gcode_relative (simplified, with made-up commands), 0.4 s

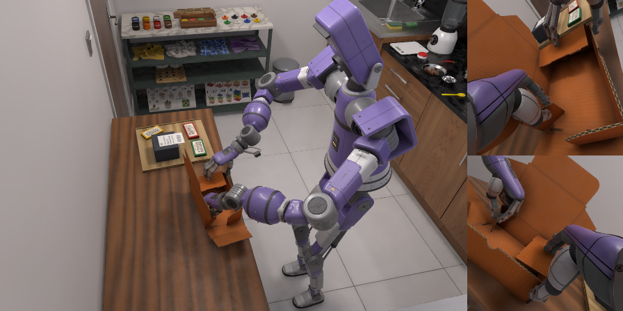R 487 -98 912, 33 11 -94, 89 30 35, 79, tips 15 0 124, 21 93 126, 4 93 124, -12 88 122. L 536 82 892, 11 1 -99, -59 80 -6, 0, tips 14 -41 123, 23 -54 126, 2 -51 123, -10 -42 55. Base. Camera 668 978 2030, -17 -72 -67, -98 20 2

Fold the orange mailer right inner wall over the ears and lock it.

T1 G91 G1 X2.7 Y5.8 Z-9.9 A0.0 B0.0 C0.0 S75.8
